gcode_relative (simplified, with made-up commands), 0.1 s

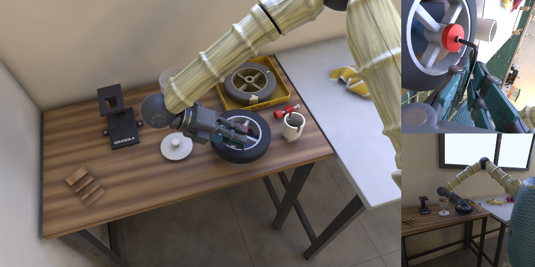R 512 -411 918, -80 -32 -50, -49 -11 86, 10. Camera 395 43 1612, 26 -51 -82, -92 -38 -6

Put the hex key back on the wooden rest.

G91 G1 X0.0 Y0.0 Z0.0 A0.0 B0.0 C0.0 S0.0
